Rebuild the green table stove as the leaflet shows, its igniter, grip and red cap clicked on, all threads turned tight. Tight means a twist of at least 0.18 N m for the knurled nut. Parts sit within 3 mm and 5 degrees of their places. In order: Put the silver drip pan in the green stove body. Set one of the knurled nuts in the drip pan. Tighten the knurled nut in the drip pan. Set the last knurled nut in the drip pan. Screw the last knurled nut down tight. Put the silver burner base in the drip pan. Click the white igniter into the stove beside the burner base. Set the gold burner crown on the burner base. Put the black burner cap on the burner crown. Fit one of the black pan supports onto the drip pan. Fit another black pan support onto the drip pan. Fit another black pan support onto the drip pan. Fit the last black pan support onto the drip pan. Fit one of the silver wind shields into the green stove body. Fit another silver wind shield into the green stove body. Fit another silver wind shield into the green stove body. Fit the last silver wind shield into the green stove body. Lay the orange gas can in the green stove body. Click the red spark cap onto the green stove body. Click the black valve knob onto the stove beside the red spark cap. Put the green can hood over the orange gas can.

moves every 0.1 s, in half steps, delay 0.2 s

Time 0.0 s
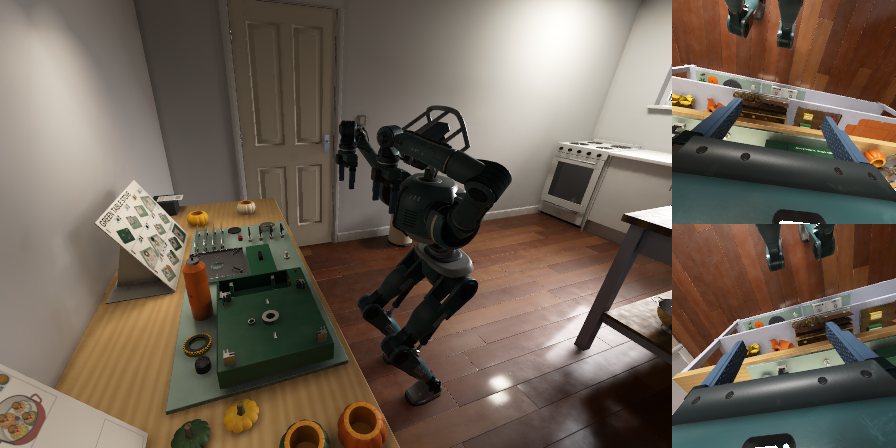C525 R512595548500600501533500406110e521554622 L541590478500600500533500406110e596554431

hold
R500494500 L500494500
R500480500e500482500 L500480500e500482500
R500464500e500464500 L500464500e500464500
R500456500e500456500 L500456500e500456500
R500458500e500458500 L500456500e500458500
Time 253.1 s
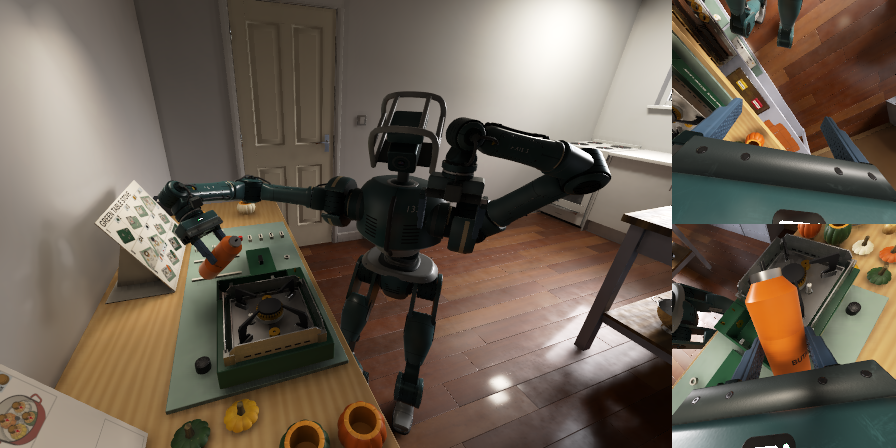C525 R429611425565571472460501409055e425589508 L568578408501600500592499460110e640542417

R525518515507474525500
R524518513507474525500e502488495
R522518514505472526500e502486495
R522518514504472527500
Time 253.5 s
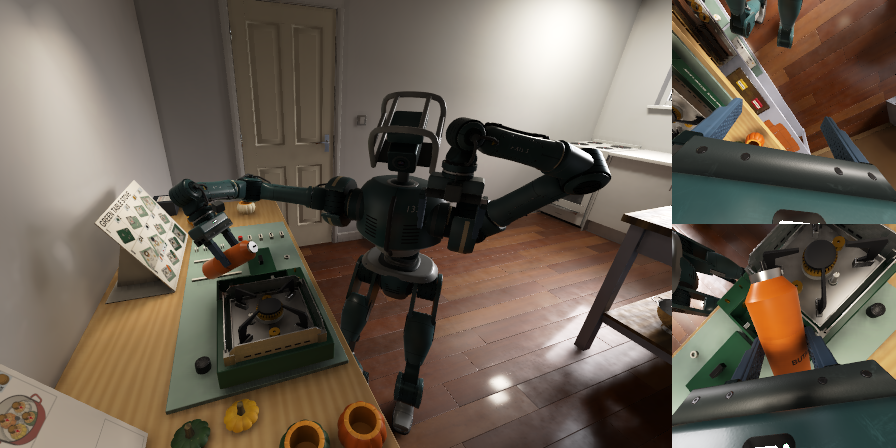C525 R435615429553584489479500402055e425587506 L568578408501600500592499460110e640542417

R522520514501474526500
R521520512501474526500
R521520512499474527500
R523522512498474525500
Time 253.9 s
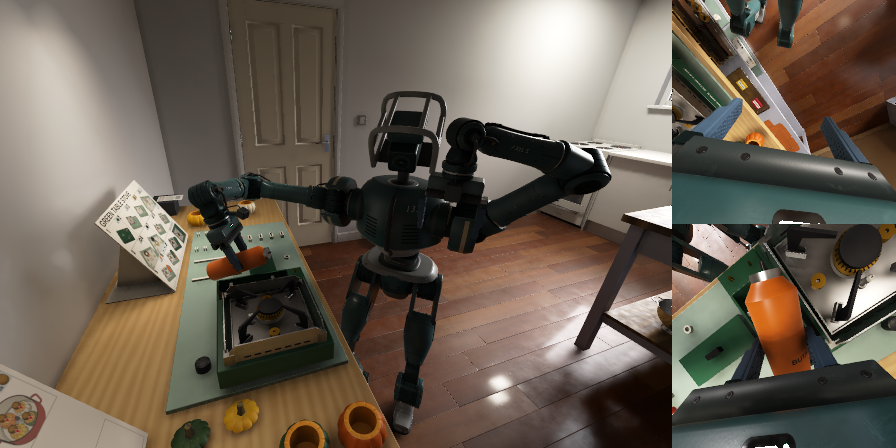C525 R440620432536593500500500400055e425585505 L568578408501600500592499460110e640542417

R522526510496474526500
R519530509496474524500
R517530508495476522500
R511528506494480520500
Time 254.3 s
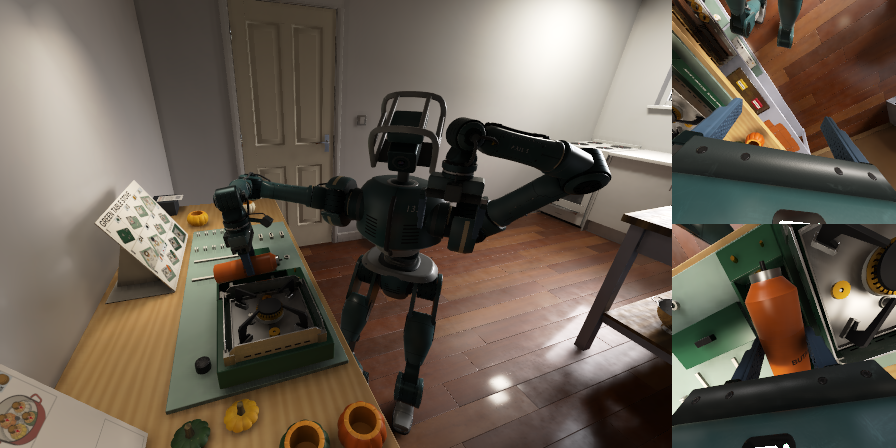C525 R445625434516599503520500402055e425585505 L568578408501600500592499460110e640542417

R508526503494484516500
R503524501496488511500
R500520500499494507500
R500510500499498503500
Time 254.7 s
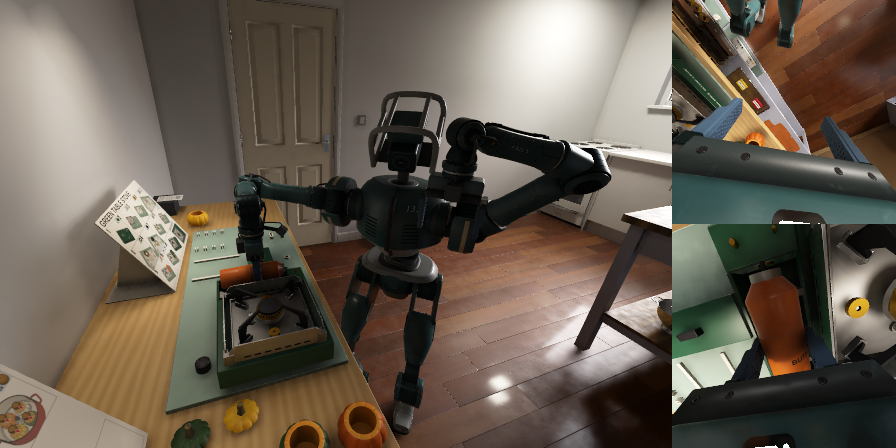C525 R447632435502600500534500406055e425587507 L568578408501600500592499460110e640542417

R500504500
R500500500
hold
hold
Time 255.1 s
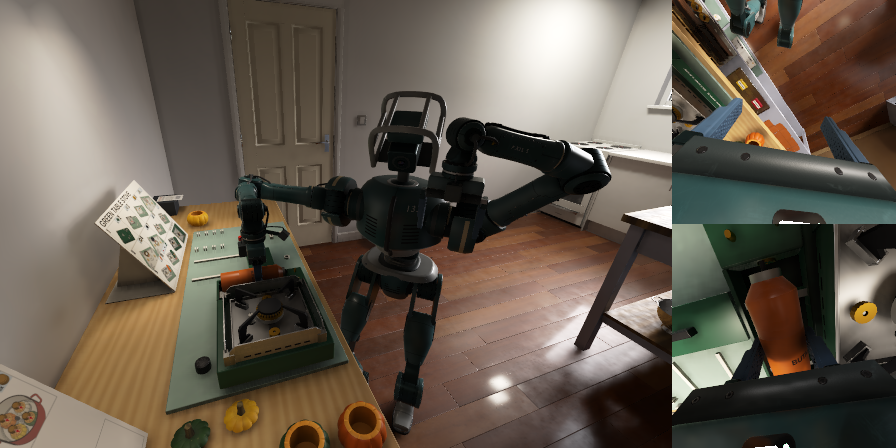C525 R447634435500600500536500407055e425588507 L568578408501600500592499460110e640542417

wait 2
R500500500
R500504500
R501508502502500499500
R501508502503502497500
R500508500
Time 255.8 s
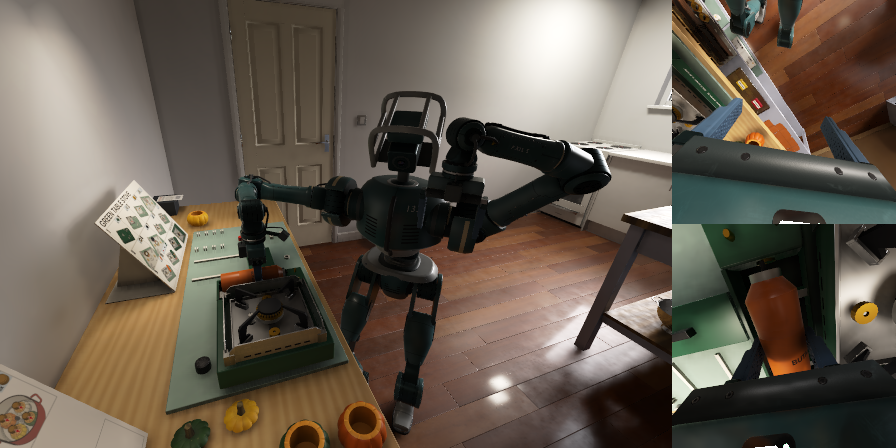C525 R447635435500600500536500407055e425588507 L568578408501600500592499460110e640542417

R500510500
R500510500
R500510500
R500510500
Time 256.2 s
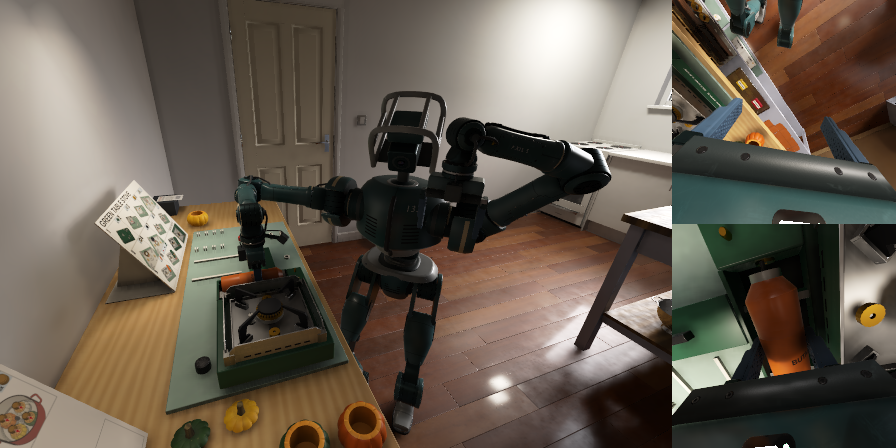C525 R447638435502600501535500406055e425588507 L568578408501600500592499460110e640542417

R500508500
R500508500
R500510500
R498510501
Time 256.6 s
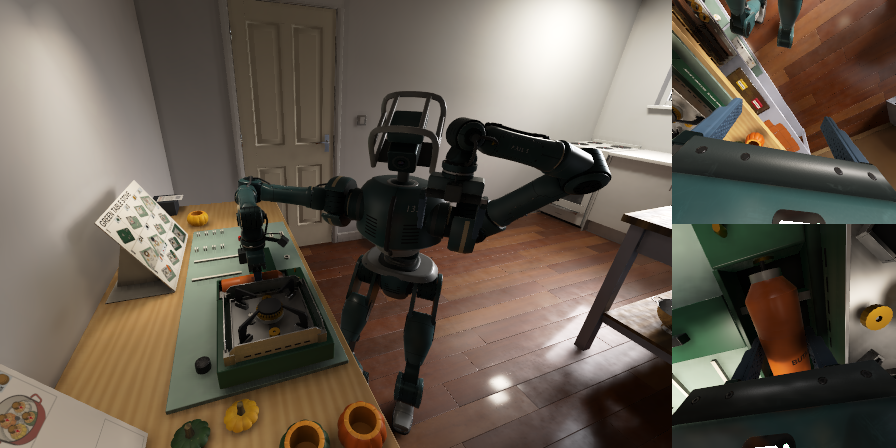C525 R447640435502600501535500406055e424589507 L568578408501600500592499460110e640542417

R500510500
R500510500
R500508500
R500508500
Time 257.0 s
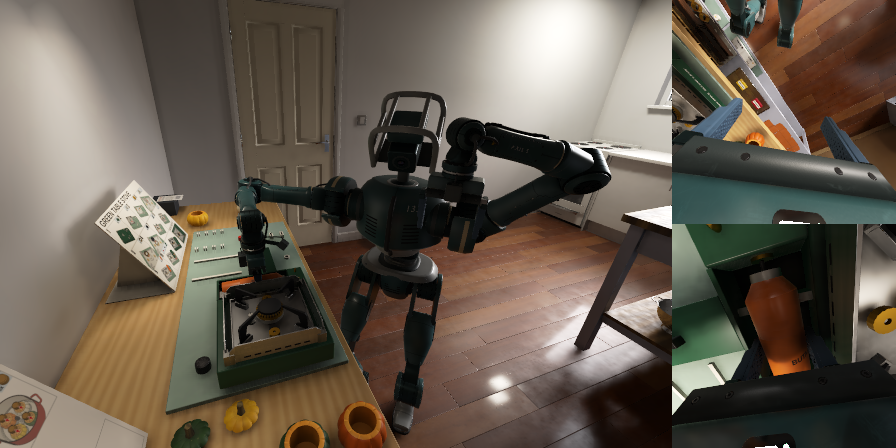C525 R447642435502600501535500406055e424590507 L568578408501600500592499460110e640542417

R500510500
R500510500e501496497
R500508500
hold
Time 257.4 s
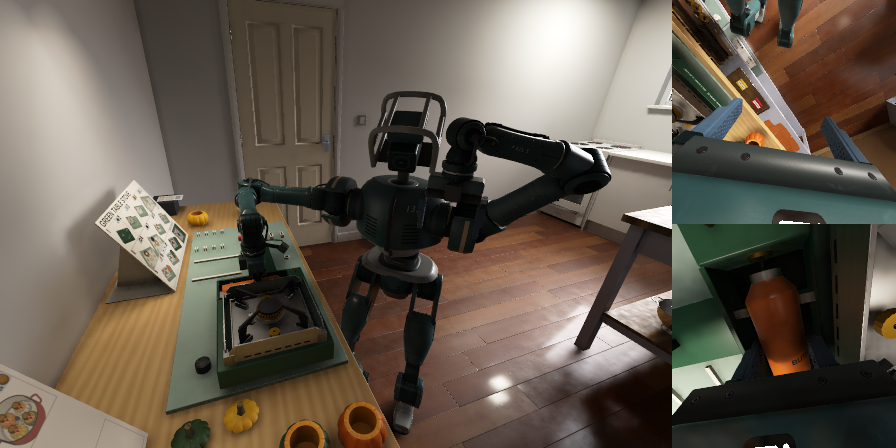C525 R447645435501600501535500406055e424591507 L568578408501600500592499460110e640542417

R500498500500500500500
hold
hold
hold
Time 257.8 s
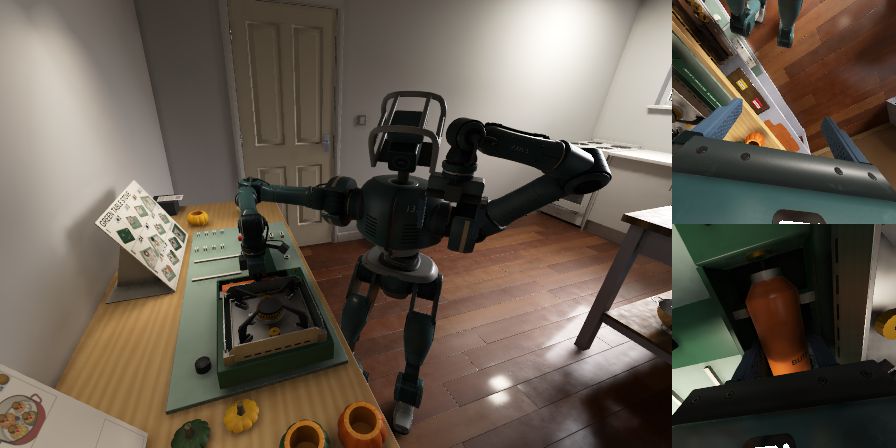C525 R447645435501600500535500406055e424590507 L568578408501600500592499460110e640542417

hold
hold
R500500500500500500510
R501500502502500499507
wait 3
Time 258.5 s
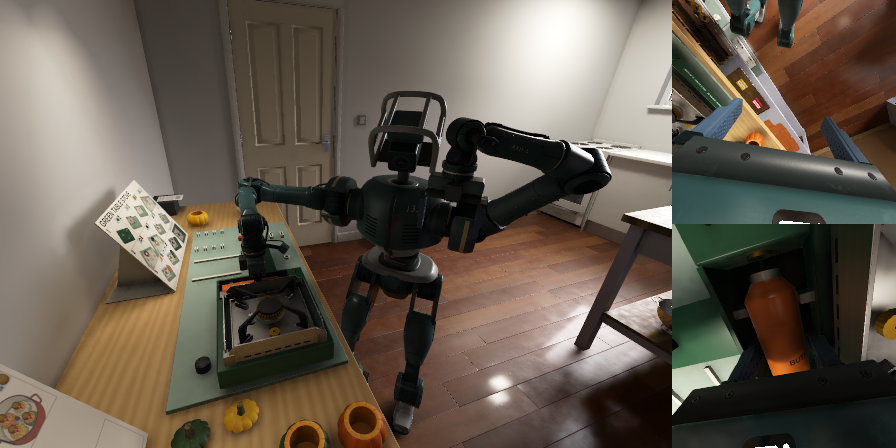C525 R447645435501600501535500406062e424590507 L568578408501600500592499460110e640542417

hold
hold
R500490500
R500476500
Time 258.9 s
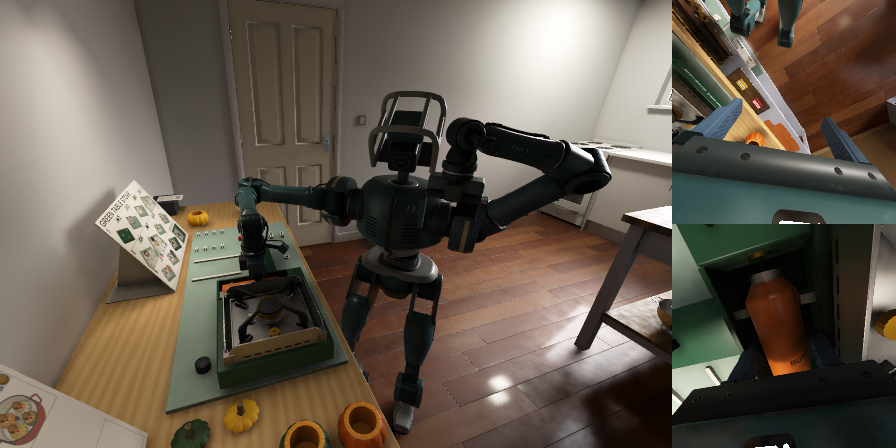C525 R447645435501600501535501406062e424590507 L568578408501600500592499460110e640542417

R500462500
R501454502
R497458508
R492468517500502500500
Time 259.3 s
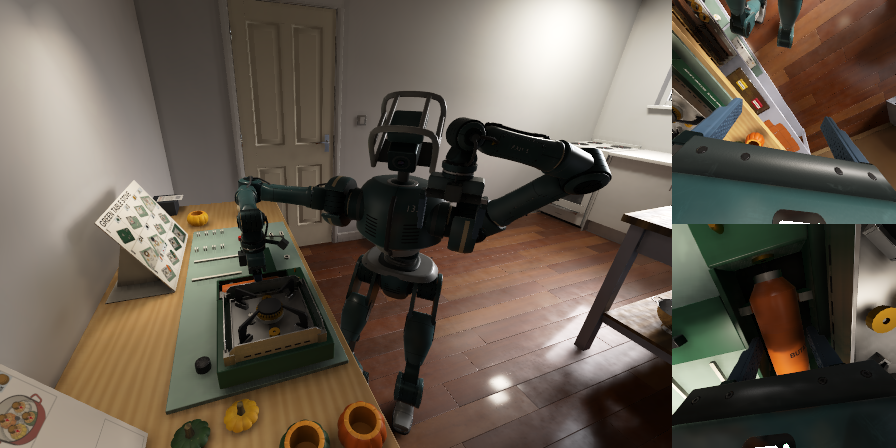C525 R447640435501600501535501406062e425589507 L568578408501600500592499460110e640542417

R485482533500504500500
R476490548500506500471
R467496568500510500500
R461502582500512500500
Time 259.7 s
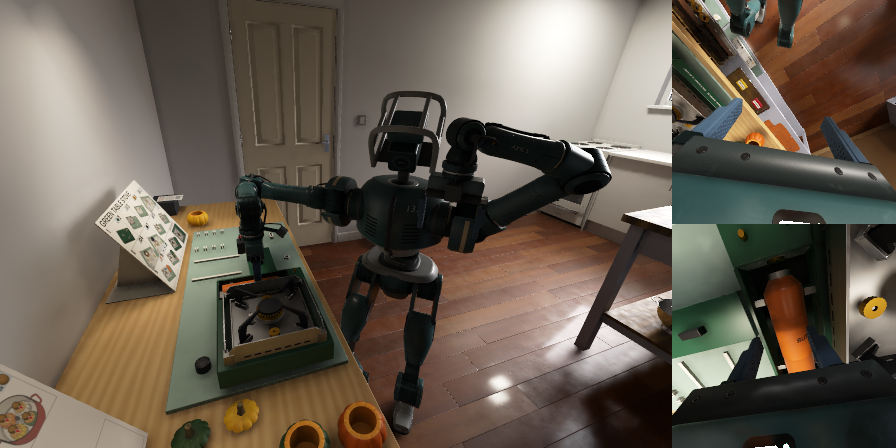C525 R445633439501600501534501406062e425588511 L568578408501600500592500460110e640542417

R458506590500512500500
R457506592500514500500
R457508592500516500500
R457510592500516500500
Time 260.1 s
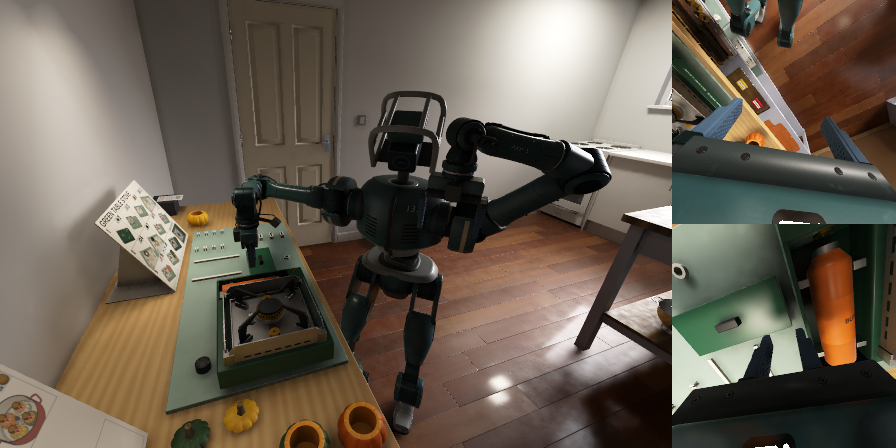C525 R437633457501600500526500403033e428594530 L568578408500600500592500460110e640542417

R457510592502516499500e544536577
R457510592503516501500e546530567
R457512592501516502500e552510571
R456512595501516502500e555488567
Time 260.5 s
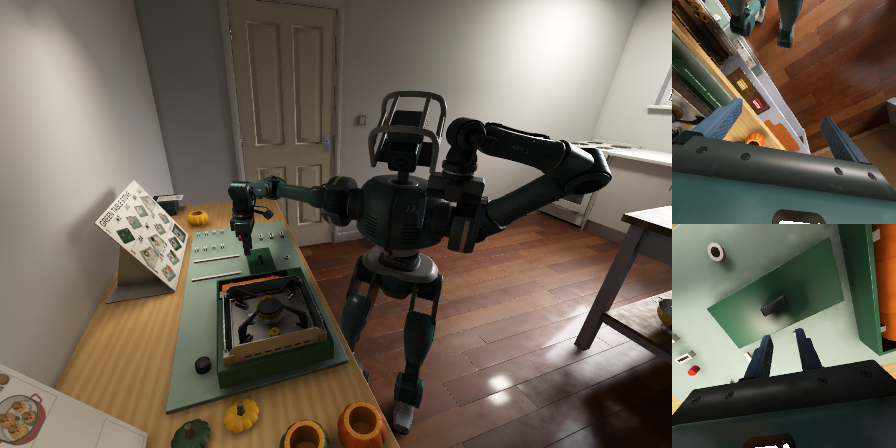C525 R427635477502600500514500401033e437601549 L568578408500600500592500460110e640542417

R456508595500516500500e557474562
R455508593500516500500e556460556
R455510593501514502500e551464545
R456512591501514502500
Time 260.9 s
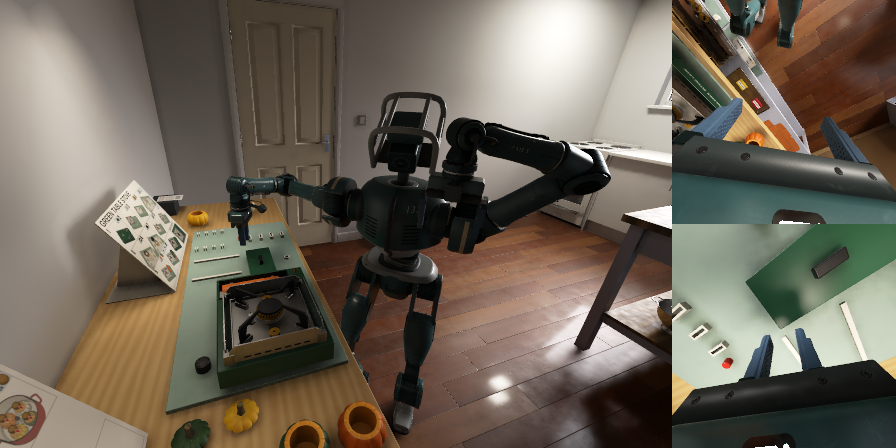C525 R417637498501600499501499400033e449600564 L568577408501600500592499460110e640542417

R459516587501514502500
R462520581503512501500
R470522564500508500500
R478524548500506500500
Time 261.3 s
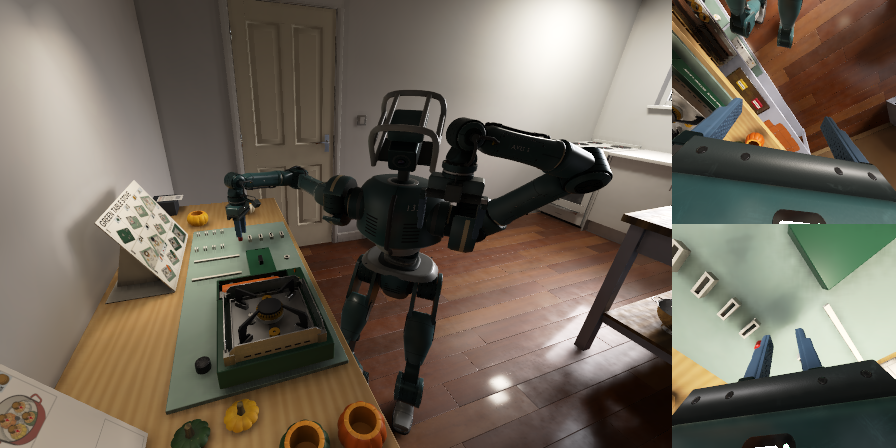C525 R408640518500600500490500400033e459595572 L568578408501600500592499460110e640541417

R485524529
R493522514501502502500e503508503
R497514503501502502500e503508501
R500506500
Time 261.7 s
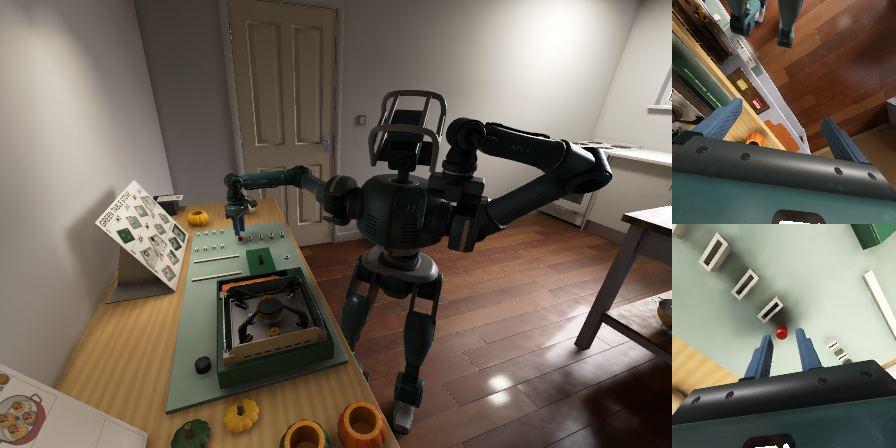C525 R402645529501600500486500401033e462595574 L568578408500600500592500460110e640541417

hold
hold
hold
hold
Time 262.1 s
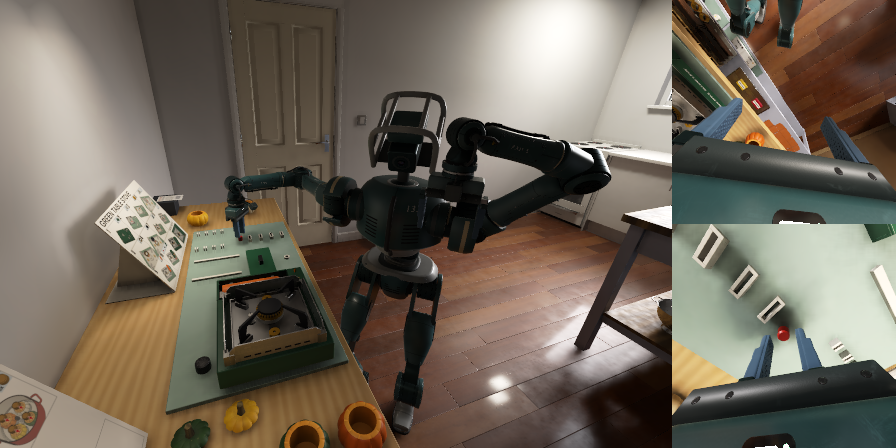C525 R402647530500600500485500401033e463596574 L568578408501600500592499460110e640542417

hold
R498510501501500497500
R497520503
R498524501
R500522500
R500512500
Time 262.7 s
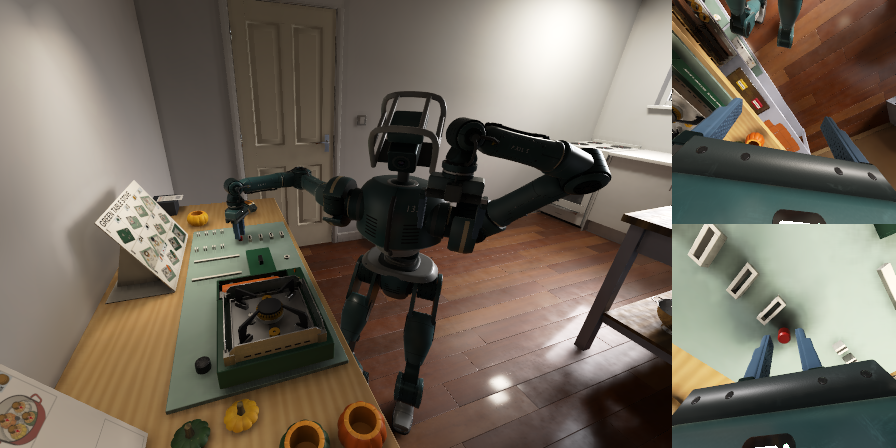C525 R402650530501600501485501401033e462596574 L568578408501600500592499460110e640542417

hold
R500500500
R500500500500500500467
hold
hold
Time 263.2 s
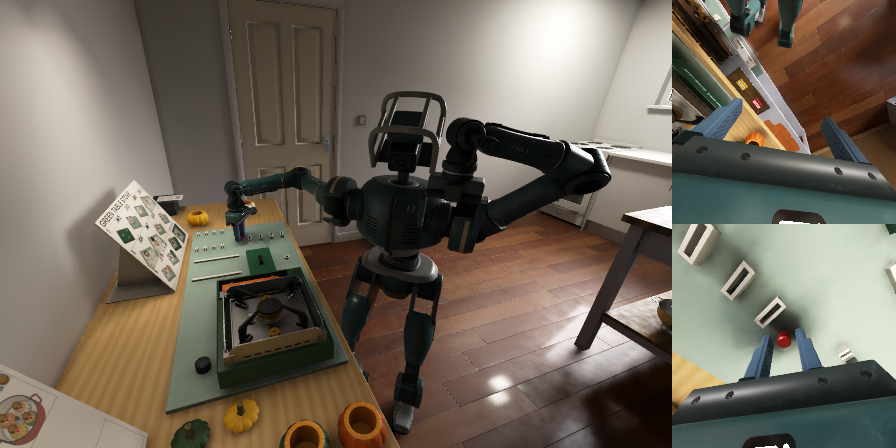C525 R402652530501600500485501401033e462596574 L568578408501600500592499460110e640542417

hold
hold
hold
hold
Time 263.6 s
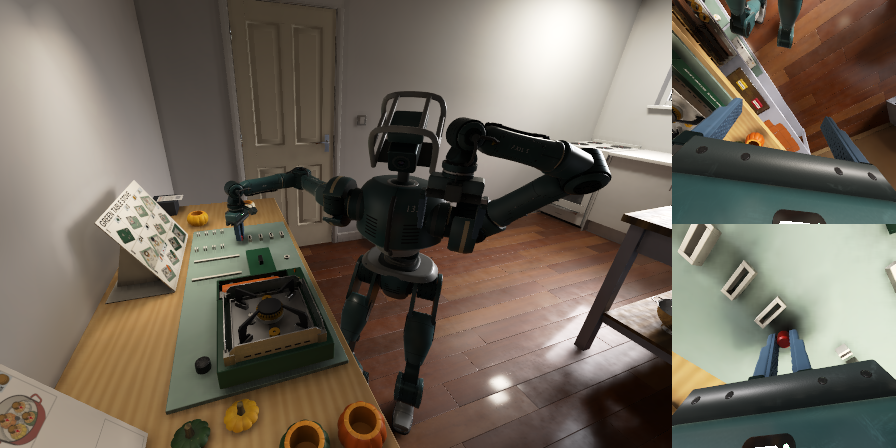C525 R402652530501600501485501401017e462596574 L568578408501600500592499460110e640542417

hold
R503490497
R507480490500502500500
R519476478500504500500e498500501
R532474463500506500500e500504500
R544474447500508500500e498502501
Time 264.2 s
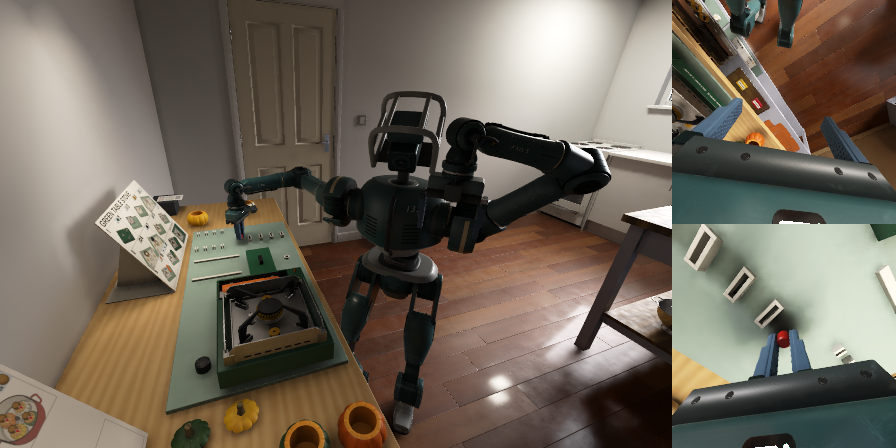C525 R403649529501600501484501401017e462596574 L568578408501600500592499460110e640542417

R555474433500510500500e492500497
R562476423499512498500
R566478419499512498500
R568480418500514500500
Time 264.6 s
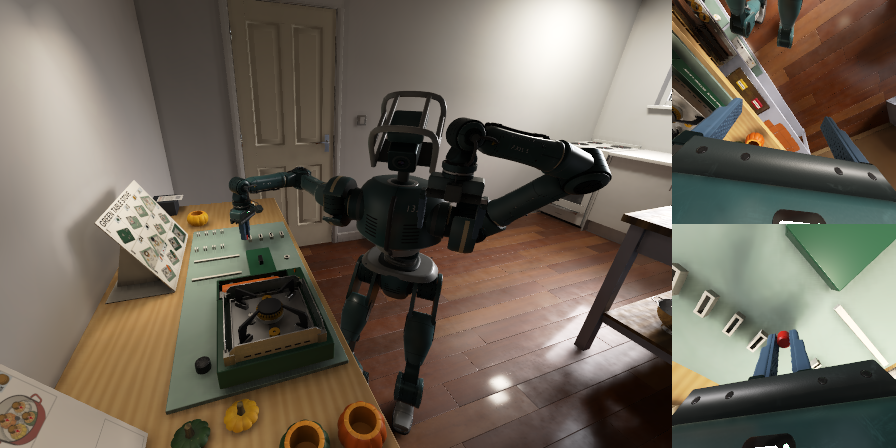C525 R413643516500600501477501403017e462596574 L568578408501600500592499460110e640542417

R568480418500514500500e462500474
R568482418499514498500e452504463
R566482419499514498500e445504452
R568480418499516498500
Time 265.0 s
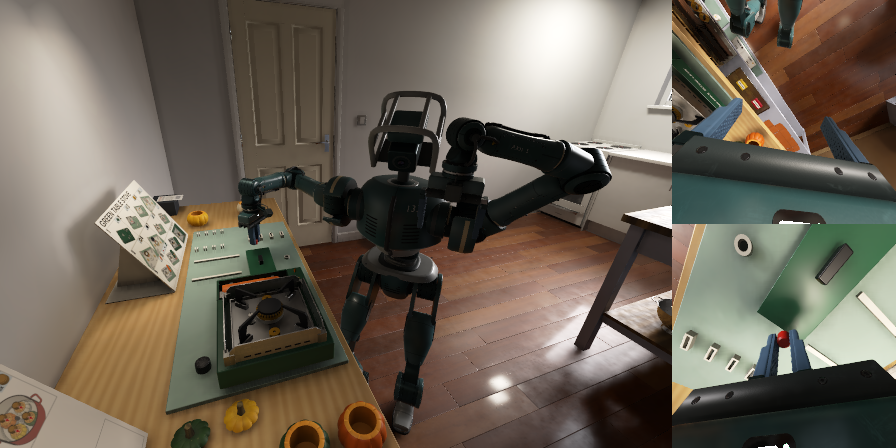C525 R429639498500600501467501406017e455595569 L568578408501600500592499460110e640542417

R567480416499516498500
R568482418500516500500
R568482418500516500500
R568480418497516499500
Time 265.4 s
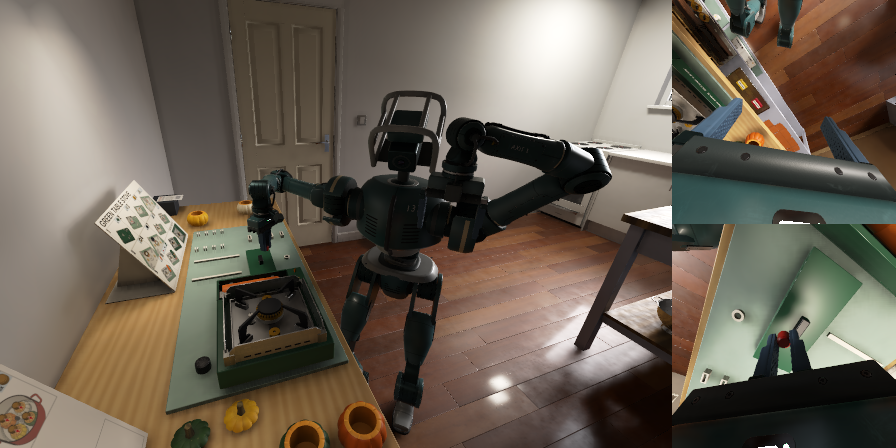C525 R444635480501600501456501410017e441595556 L568578408501600500592499460110e640542417

R568482418499514498500
R566484419500514500500
R566484419500514500500
R564488424498512501500e486492379
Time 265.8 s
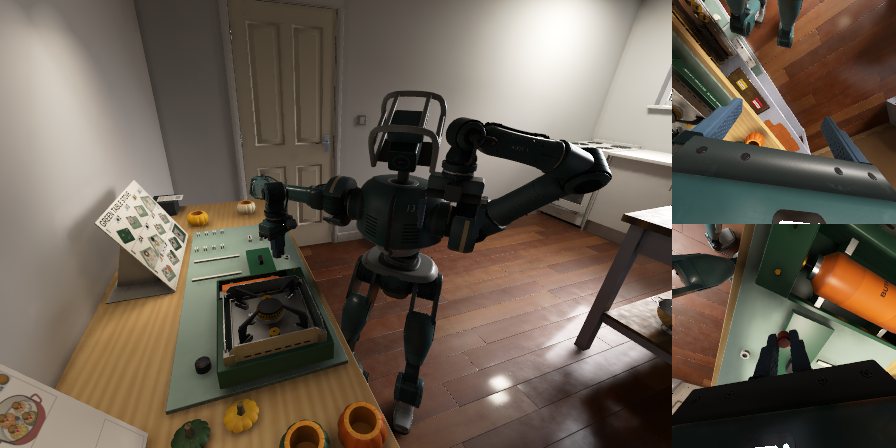C525 R459631462501600501447501415017e428594531 L568578408501600500592499460110e640542417

R558494429497510499500e500488390
R548500443499508498500
R537508457500506500500
R523516474500504500500
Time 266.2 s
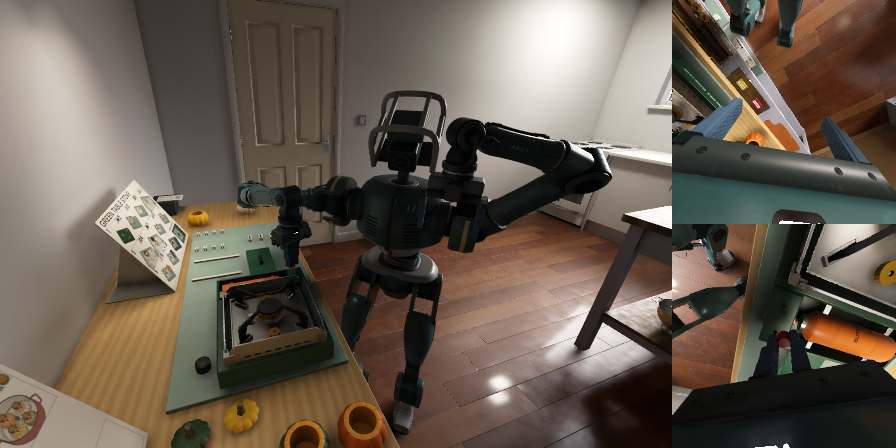C525 R472629446501600500439501420017e424593504 L568578408501600500592499460110e640541417

R509520487
R502516495
hold
hold
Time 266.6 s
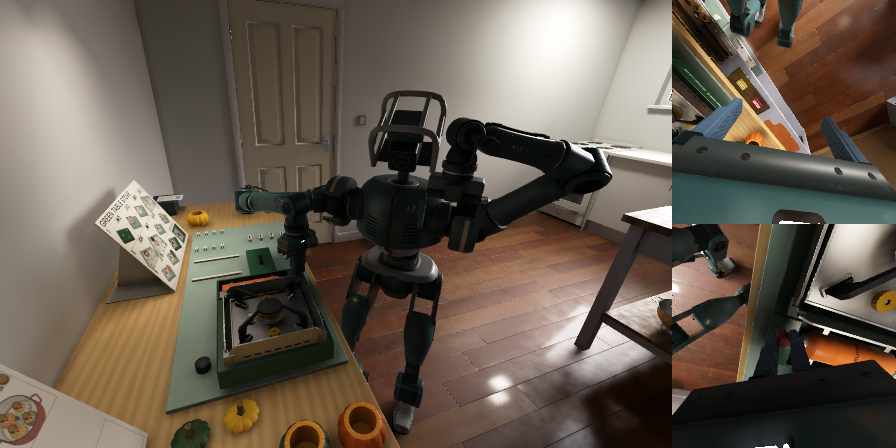C525 R476632441501600501438501422017e425594494 L568578408501600500592499460110e640541417

hold
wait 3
R501504502498502501500
R499508503496502502500
R499510503
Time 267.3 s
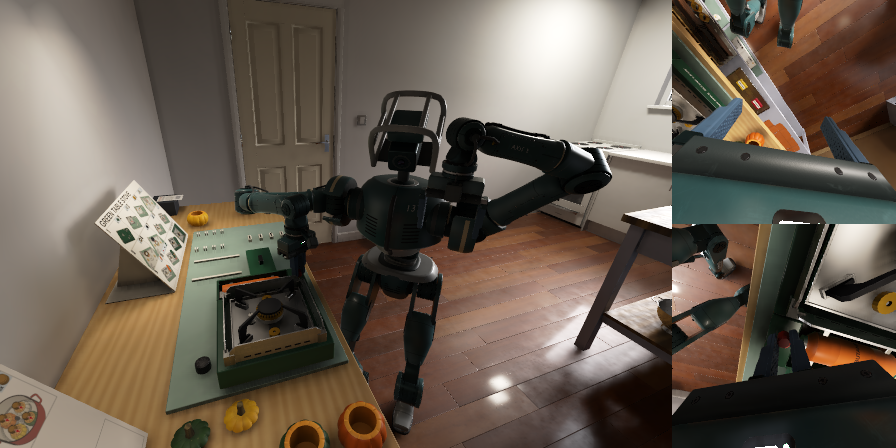C525 R476632441501600501438501422017e425594494 L568578408501600500592499460110e640542417

R500510500
R500510500
R500510500
R500510500
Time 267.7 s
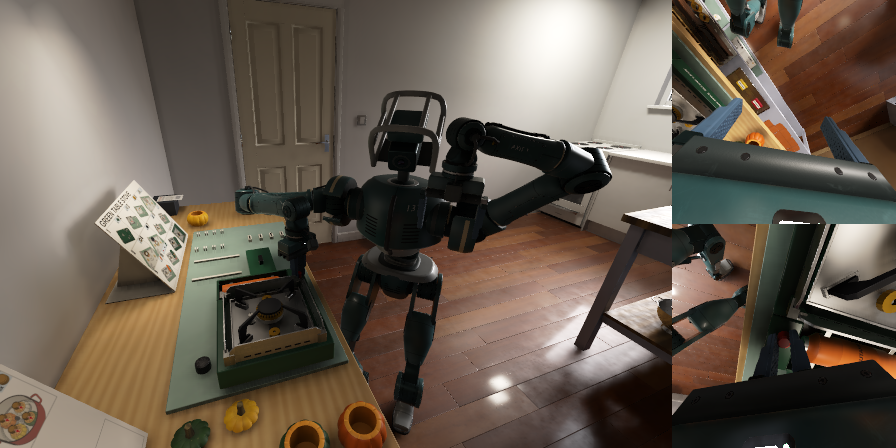C525 R476634441500600499437499422017e425595495 L568578408501600500592499460110e640542417

R500510500
R500510500
R500510500
R500514500
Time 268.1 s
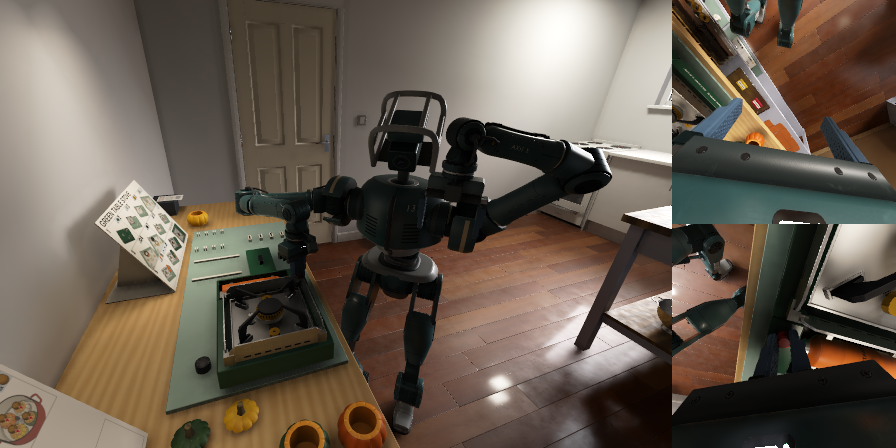C525 R476637441500600499437499422017e425596495 L568578408500600500592499460110e640541417

R500500500
hold
hold
hold
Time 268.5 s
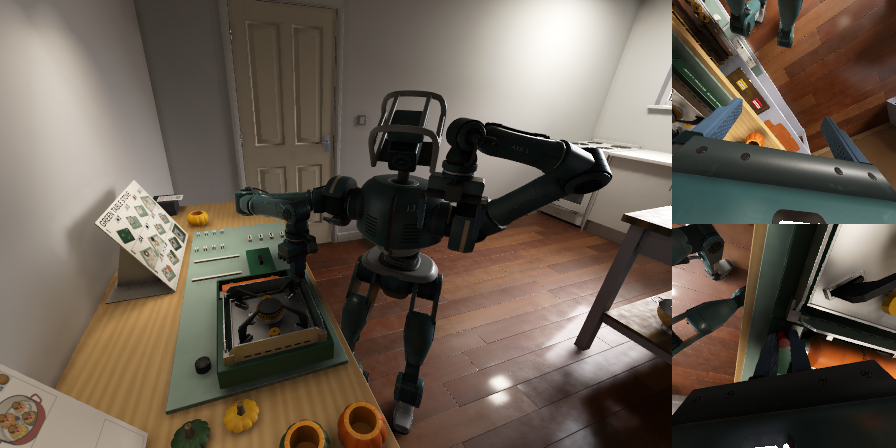C525 R476637441500600499437499422017e425596495 L568578408501600500592499460110e640542417

hold
hold
R501498502
R501496502
hold
hold
R500500500
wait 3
R501500502500500500510
hold
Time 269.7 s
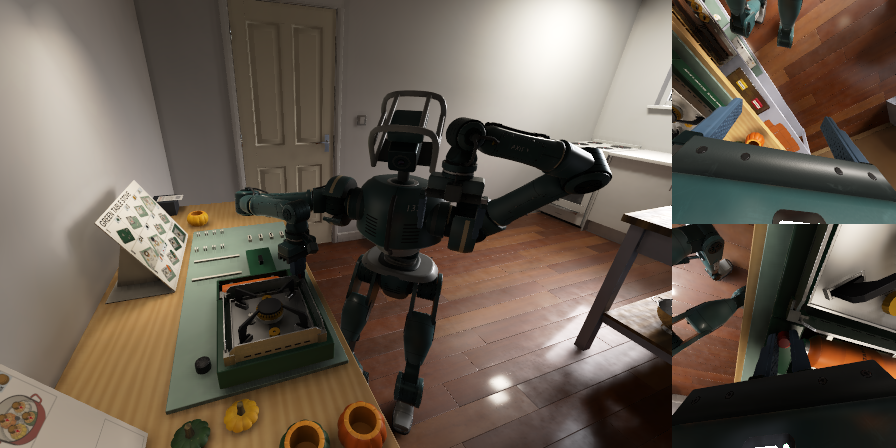C525 R476637441500600499437499422017e425596495 L568578408501600500592499460110e640541417

R500500500
hold
hold
hold
R500488500
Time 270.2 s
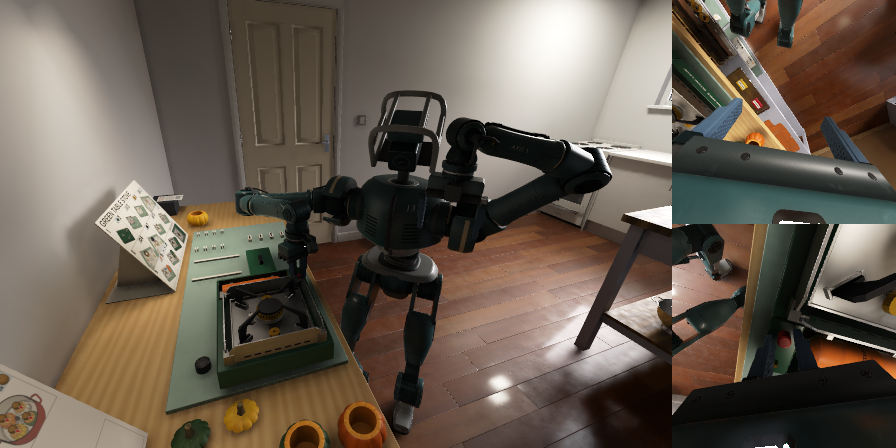C525 R476637441500600499437499422027e425596495 L568578408501600500592499460110e640541417

R500476500
R500462500
R501452502
R501444502
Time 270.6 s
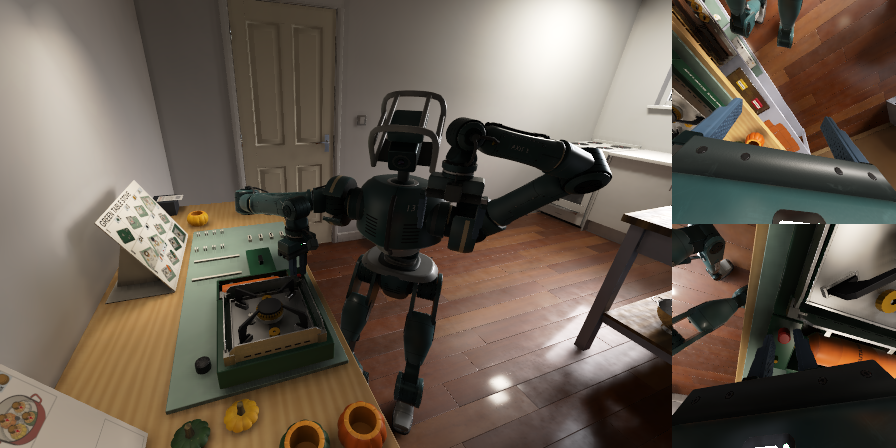C525 R476633441500600499437499422027e425595495 L568578408501600500592499460110e640541417

R500446500
R500466500
hold
hold
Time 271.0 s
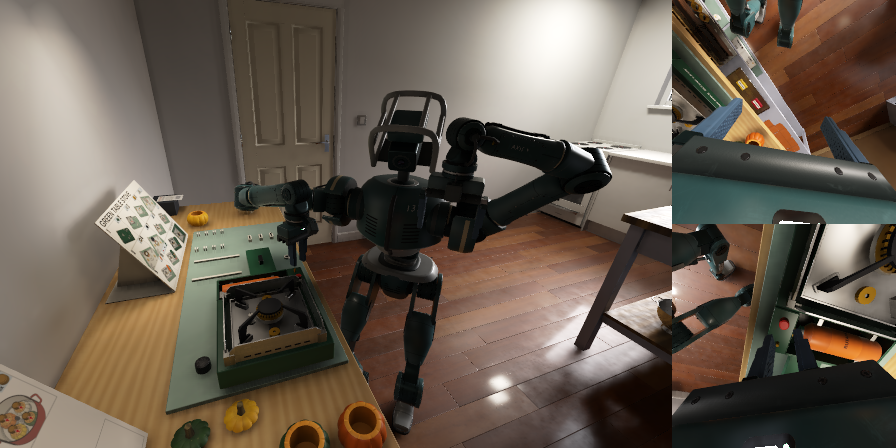C525 R476622441500600499437499422027e426591493 L568578408501600500592499460110e640541417

hold
B500501501
B502505504
B503511509
B505518514
B506523517
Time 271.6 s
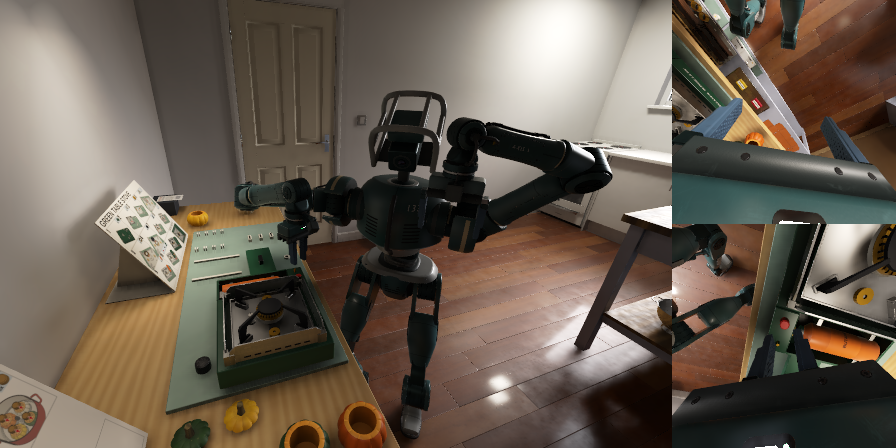C525 R477621441500600499437499422027e426590491 L569577408501600500592499461110e641541417

B508527521
B508530524
B509532526
R502498499 B509534527
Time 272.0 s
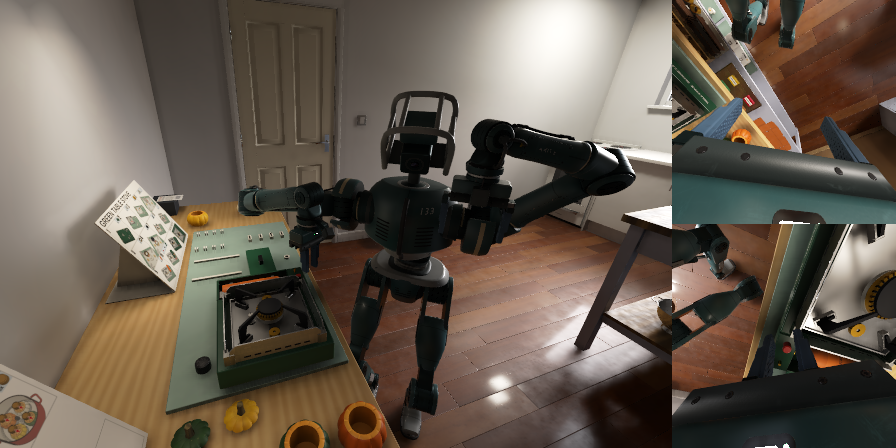C525 R488621430500600499441499419027e435590478 L581578402501600500594499466110e653541415

B509535527
B509535527
B509534526
B509531525
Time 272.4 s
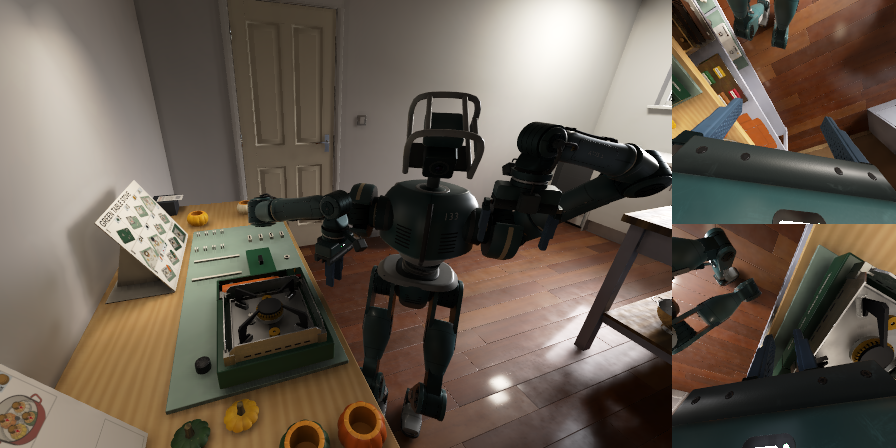C525 R506621415500600499448499414027e449590458 L601578395501600500596499473110e671541414

B508527522
B506523519
B505519515
B504513510
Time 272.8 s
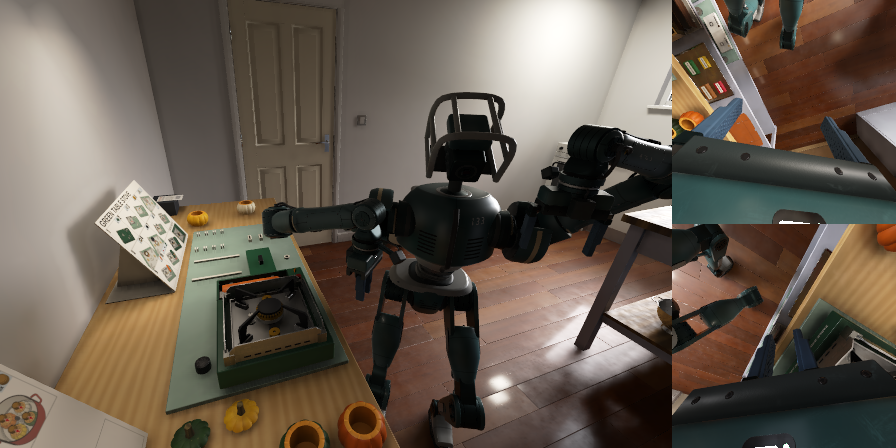C525 R524621402500600499455499411027e464590441 L621578389500600500598500481110e689542413

B502507506
hold
hold
hold
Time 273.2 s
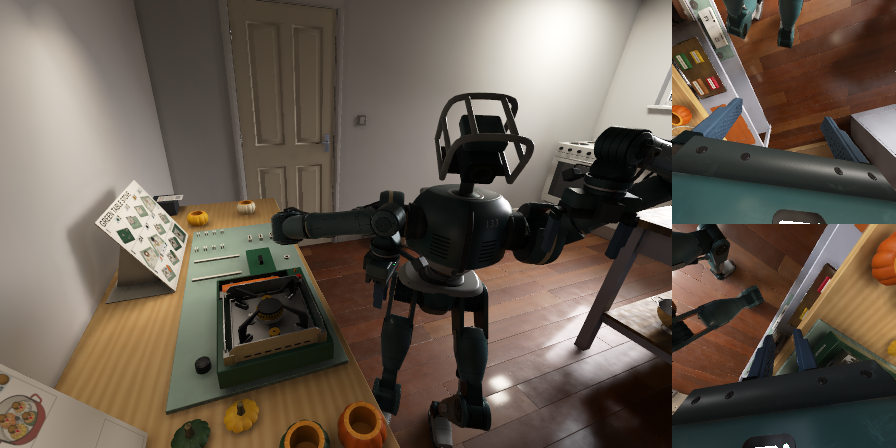C525 R532621397500600499458499409027e471590433 L629578387500600500599500484110e697542414

hold
hold
hold
R493492499
R483484497500498500500e495488513
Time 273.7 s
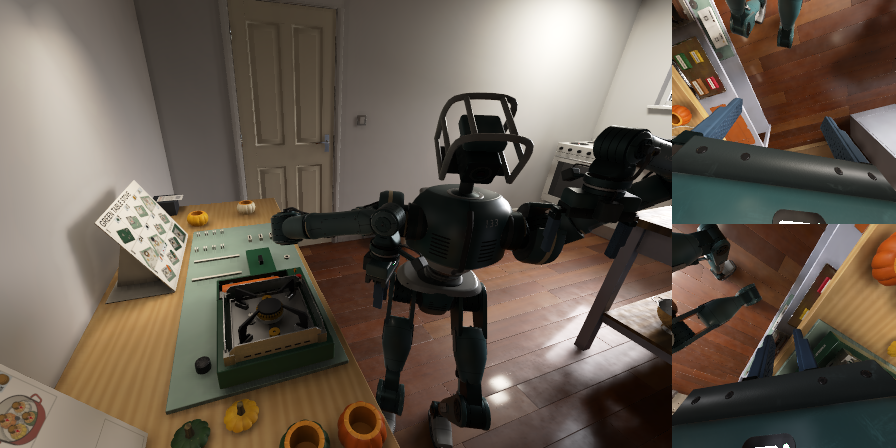C525 R532621397500600499458499409027e470590434 L629578388501600500599499484110e696541414

R468480493500496500500e488482527
R450480488499494498521e484490538
R431482483499492498500
R418484478500490500500
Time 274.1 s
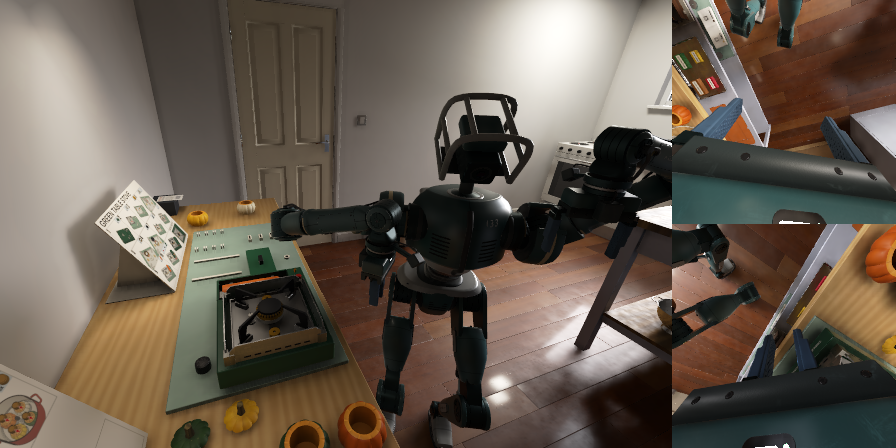C525 R528618396500600499460499409027e469588437 L629578388501600500599499484110e696541414

R408486476499490498500
R401488475499488498500
R401490475500486500500
R401490475500486500500
